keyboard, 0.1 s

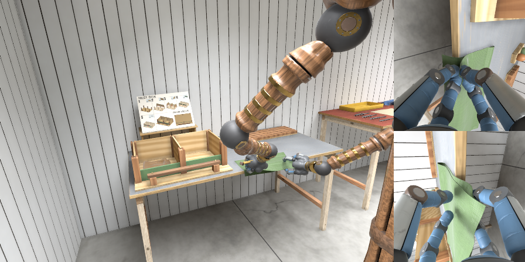R 573 681 1335, -28 31 91, -61 67 -42, 40, tips 0 -30 179, 29 0 178, 0 30 179, -30 0 179. L 291 658 1253, -21 70 68, -82 -51 26, 0, tips 0 11 182, 12 -1 183, 0 -6 182, -14 3 175. Base. Camera 683, -2 30 96, 100 7 0

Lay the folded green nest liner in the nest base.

R> d1 s1
